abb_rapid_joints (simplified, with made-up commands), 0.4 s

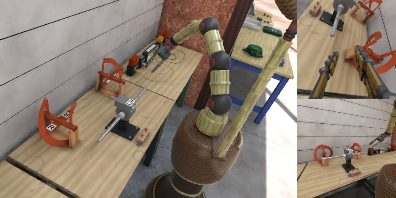R joints 60 34 14 83 46 84 -1, 484 -377 256, 41 70 -59, 84 -4 54, 44. Torso joints 240. Base. Camera 365 1053 1059, 5 -80 -60, -96 -20 19
MoveAbsJ [59.5,33.9,14.2,83.3,45.6,84.4,-1.1], v10, fine, tool0;
g_MoveTo 44.1;
Set_torso [240.0];
Set_base [0.0,0.0,0.0];

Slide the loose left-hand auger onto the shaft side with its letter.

MoveAbsJ [54.6,41.5,12.2,73.1,45.6,88.8,-12.3], v150, fine, tool0;
Set_base [0.1,0.0,0.0];
